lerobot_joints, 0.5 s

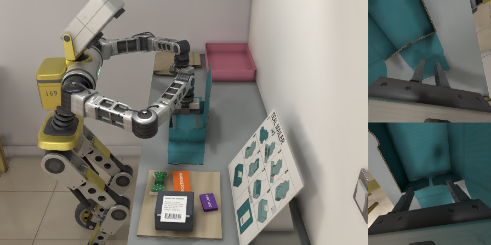R joints 82 32 -78 96 -97 98 -23, 462 -119 83, 2 0 -100, 100 -8 2, 83. L joints 80 39 -72 98 84 -102 102, 459 171 103, 1 -1 -100, -71 71 -1, 25. Torso joints 331. Base. Camera 380 -1558 1001, 4 85 -53, 100 -5 0
{"right_j1.pos": 81.8, "right_j2.pos": 32.0, "right_j3.pos": -78.2, "right_j4.pos": 95.7, "right_j5.pos": -97.2, "right_j6.pos": 97.5, "right_j7.pos": -23.0, "right_grip.pos": 75, "left_j1.pos": 80.2, "left_j2.pos": 39.5, "left_j3.pos": -72.0, "left_j4.pos": 98.1, "left_j5.pos": 83.9, "left_j6.pos": -102.2, "left_j7.pos": 101.7, "left_grip.pos": 23, "t1.pos": 330.9, "forward.pos": 0.0, "left.pos": 0.0, "turn_left.pos": 0.0}

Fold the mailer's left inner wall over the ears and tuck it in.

{"right_j1.pos": 79.9, "right_j2.pos": 31.6, "right_j3.pos": -79.4, "right_j4.pos": 94.2, "right_j5.pos": -97.9, "right_j6.pos": 96.0, "right_j7.pos": -24.0, "right_grip.pos": 76, "left_j1.pos": 77.4, "left_j2.pos": 47.3, "left_j3.pos": -76.3, "left_j4.pos": 88.1, "left_j5.pos": 81.6, "left_j6.pos": -94.1, "left_j7.pos": 44.5, "left_grip.pos": 0, "t1.pos": 328.9, "forward.pos": 0.1, "left.pos": -0.2, "turn_left.pos": 0.0}
